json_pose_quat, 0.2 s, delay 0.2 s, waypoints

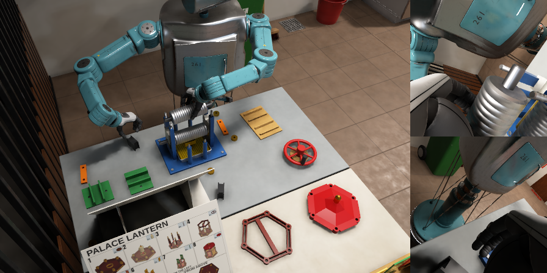R 428 -357 99, 0 -1 -100, -61 79 0, 42, tips 15 18 124, 21 75 125, 4 75 126. L 470 -103 231, 10 -33 -94, 96 29 0, 48, tips 15 -16 124, 21 -78 125, 4 -80 125. Base. Camera 1457 -159 1246, -64 8 -76, 12 99 0
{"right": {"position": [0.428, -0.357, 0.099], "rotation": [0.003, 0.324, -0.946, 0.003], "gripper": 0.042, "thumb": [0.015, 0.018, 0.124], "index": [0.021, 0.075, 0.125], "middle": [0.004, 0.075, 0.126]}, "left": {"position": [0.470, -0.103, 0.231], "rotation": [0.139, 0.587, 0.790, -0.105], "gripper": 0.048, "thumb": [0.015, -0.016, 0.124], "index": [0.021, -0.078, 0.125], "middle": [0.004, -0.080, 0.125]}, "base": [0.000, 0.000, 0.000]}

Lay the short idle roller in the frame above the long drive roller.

{"right": {"position": [0.427, -0.358, 0.100], "rotation": [0.000, 0.323, -0.946, 0.001], "gripper": 0.043}, "left": {"position": [0.470, -0.102, 0.227], "rotation": [0.164, 0.584, 0.785, -0.122], "gripper": 0.034, "thumb": [0.018, -0.061, 0.108], "index": [0.020, -0.047, 0.116], "middle": [0.004, -0.061, 0.120]}}
